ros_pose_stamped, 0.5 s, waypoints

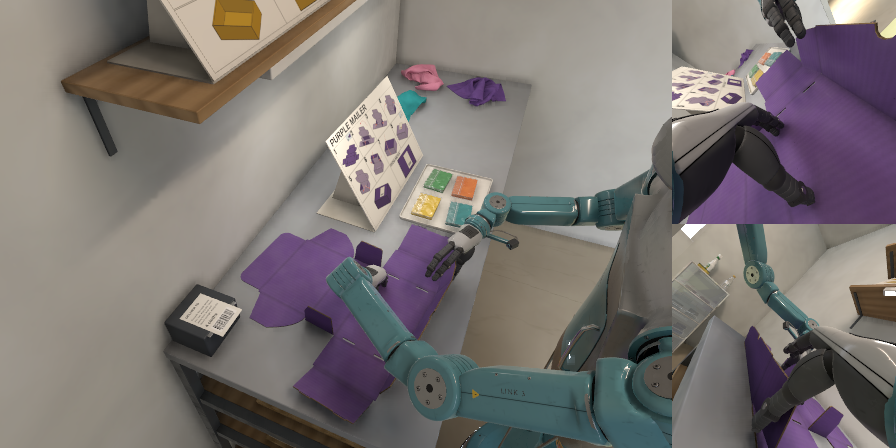R 417 -110 845, 20 63 -75, 23 71 66, 96, tips 15 -12 123, 21 103 125, 4 106 125. L 549 3 796, 3 -3 -100, -4 100 -3, 96, tips 15 10 122, 21 -105 124, 5 -100 126. Base. Camera 279 606 1667, 38 -62 -68, -86 -50 -2
right_pose: {position: {x: 0.4174, y: -0.1101, z: 0.8450}, orientation: {x: 0.147, y: 0.923, z: 0.350, w: 0.055}}
right_gripper: {position: 0.0960}
right_thumb: {thumb_x: 0.0155, thumb_y: -0.0123, thumb_z: 0.1227}
right_index: {index_x: 0.0207, index_y: 0.1034, index_z: 0.1250}
right_middle: {middle_x: 0.0042, middle_y: 0.1064, middle_z: 0.1252}
left_pose: {position: {x: 0.5489, y: 0.0027, z: 0.7957}, orientation: {x: -0.021, y: 1.000, z: -0.017, w: 0.014}}
left_gripper: {position: 0.0960}
left_thumb: {thumb_x: 0.0145, thumb_y: 0.0102, thumb_z: 0.1223}
left_index: {index_x: 0.0213, index_y: -0.1054, index_z: 0.1241}
left_middle: {middle_x: 0.0050, middle_y: -0.1003, middle_z: 0.1258}
base: {forward: 0.0000, left: 0.0000, turn_left: 0.000}

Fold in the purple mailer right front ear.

right_pose: {position: {x: 0.4670, y: -0.0819, z: 0.8622}, orientation: {x: 0.109, y: 0.928, z: 0.354, w: 0.042}}
right_thumb: {thumb_x: 0.0152, thumb_y: -0.0120, thumb_z: 0.1228}
right_index: {index_x: 0.0209, index_y: 0.1054, index_z: 0.1242}
right_middle: {middle_x: 0.0042, middle_y: 0.1066, middle_z: 0.1252}
left_pose: {position: {x: 0.5435, y: 0.0063, z: 0.7766}, orientation: {x: -0.024, y: 1.000, z: 0.001, w: 0.002}}
left_gripper: {position: 0.0957}
left_thumb: {thumb_x: 0.0199, thumb_y: 0.0083, thumb_z: 0.1227}
left_index: {index_x: 0.0213, index_y: -0.1055, index_z: 0.1241}
left_middle: {middle_x: 0.0038, middle_y: -0.1078, middle_z: 0.1271}
base: {forward: 0.0001, left: 0.0002, turn_left: 0.000}
